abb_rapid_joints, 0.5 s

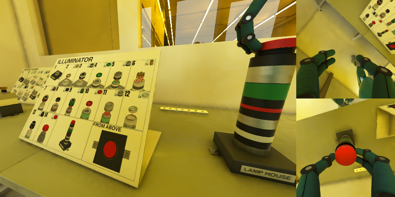R joints 133 113 -87 133 122 -102 10, 281 -339 259, 0 0 -100, 77 64 0, 46, tips 0 -33 145, 12 30 146, -12 30 146. L joints 134 107 -82 125 -66 97 -42, 358 330 307, 24 0 -97, -1 -100 0, 52, tips 0 35 145, 12 -34 146, -12 -34 146. Torso joints 452. Base. Camera 191 -38 197, 89 -39 -22, -40 -91 0
T_ROB_R: MoveAbsJ [133.1,112.9,-86.6,133.0,122.0,-102.1,10.4], vmax, fine, tool0;
T_ROB_R: g_MoveTo 45.8;
T_ROB_R: Set_thumb [0.0,-32.6,145.3];
T_ROB_R: Set_index [11.5,30.2,146.0];
T_ROB_R: Set_middle [-11.5,30.4,145.6];
T_ROB_L: MoveAbsJ [133.8,106.5,-82.2,125.0,-65.7,97.4,-41.6], vmax, fine, tool0;
T_ROB_L: g_MoveTo 51.7;
T_ROB_L: Set_thumb [0.0,35.1,144.9];
T_ROB_L: Set_index [11.5,-33.8,146.3];
T_ROB_L: Set_middle [-11.5,-33.7,146.1];
Set_torso [451.9];
Set_base [0.0,0.0,0.0];

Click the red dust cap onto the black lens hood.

T_ROB_R: MoveAbsJ [132.9,112.6,-86.4,132.9,122.1,-102.3,10.6], vmax, fine, tool0;
T_ROB_R: g_MoveTo 52.6;
T_ROB_R: Set_thumb [0.0,-36.6,145.7];
T_ROB_R: Set_index [11.5,34.5,146.4];
T_ROB_R: Set_middle [-11.5,34.8,145.9];
T_ROB_L: g_MoveTo 52.3;
T_ROB_L: Set_thumb [0.0,35.4,144.7];
T_ROB_L: Set_index [11.5,-34.1,146.3];
T_ROB_L: Set_middle [-11.5,-34.0,146.1];
Set_base [0.3,0.1,0.0];
